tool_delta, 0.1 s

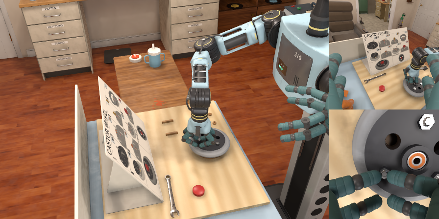R 90 884 905, 0 100 1, 98 0 -19, 5, tips 19 -11 109, 19 11 109, -19 11 109, -19 -10 109. L 267 496 606, -88 28 38, 37 -11 92, 112, tips 19 66 131, 19 -66 131, -19 -66 131, -19 66 131. Base. Camera 942, -3 62 79, 100 4 0

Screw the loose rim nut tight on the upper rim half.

R500499500500500504495t500503500i500498500m500495500r500505500 L500500500500500500500 B500500500
